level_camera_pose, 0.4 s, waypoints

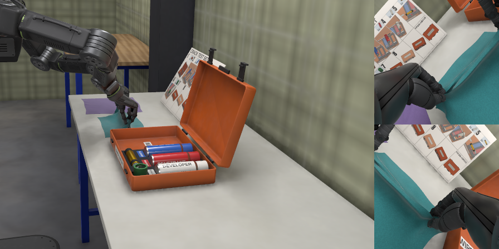R -197 554 1642, 2 100 1, 91 -3 42, 0, tips 12 28 106, 21 39 105, 6 39 106, -8 36 47, -18 35 43. L -250 554 1818, 2 100 0, -99 2 -13, 0, tips 14 -30 104, 19 -38 104, 5 -38 105, -9 -36 47, -18 -35 42. Base. Camera 607, 2 32 95, 100 -5 0
R451639660502600501591497542000t500500500i500500500m500500500r500500500l500500500 L438638705502600500401502487000t500500500i500500500m500500500r500500500l500500500 B500500500

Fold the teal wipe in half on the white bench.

R461622663502600501591498542000t504529487i495489495m497487492 L448622707502600500401502487000t502476489i496511495m499510493l501501501
